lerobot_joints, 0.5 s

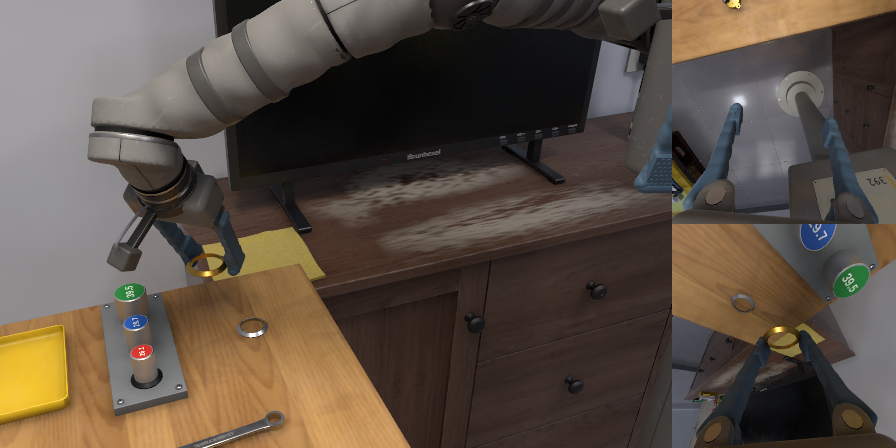R joints 106 -19 141 64 -3 85 93, 578 -345 82, -34 -35 -87, 74 -68 -1, 45. L joints 115 37 -82 129 -98 116 -150, 320 107 308, 0 0 -100, -43 -90 0, 124. Camera 747 386 561, -37 -78 -51, -90 43 0
{"right_j1.pos": 106.0, "right_j2.pos": -18.7, "right_j3.pos": 140.8, "right_j4.pos": 63.8, "right_j5.pos": -2.7, "right_j6.pos": 84.6, "right_j7.pos": 93.4, "right_grip.pos": 36, "left_j1.pos": 115.4, "left_j2.pos": 37.2, "left_j3.pos": -82.0, "left_j4.pos": 128.8, "left_j5.pos": -98.4, "left_j6.pos": 116.4, "left_j7.pos": -149.8, "left_grip.pos": 100}

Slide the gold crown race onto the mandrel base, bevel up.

{"right_j1.pos": 100.1, "right_j2.pos": -16.3, "right_j3.pos": 135.1, "right_j4.pos": 49.6, "right_j5.pos": -2.3, "right_j6.pos": 81.4, "right_j7.pos": 77.1, "right_grip.pos": 29, "left_j1.pos": 115.4, "left_j2.pos": 37.2, "left_j3.pos": -82.0, "left_j4.pos": 128.8, "left_j5.pos": -98.3, "left_j6.pos": 116.4, "left_j7.pos": -149.8, "left_grip.pos": 100}
